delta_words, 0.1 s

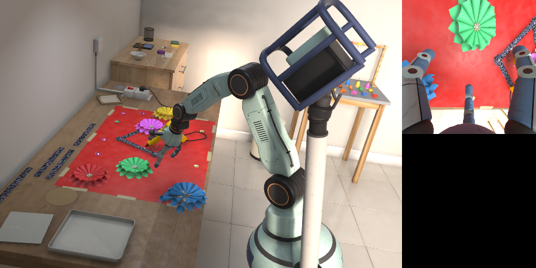R -55 859 1468, -29 92 26, 23 -19 95, 126, tips 0 -76 147, 78 45 143, -41 24 152. Base. Camera 1722, 6 45 89, 99 -13 0

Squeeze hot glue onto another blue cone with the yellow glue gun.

R left 36 up 19 away 55 tipaway 13 ccw 1 tipleft 9 close 5t500502500i500500500m506496500
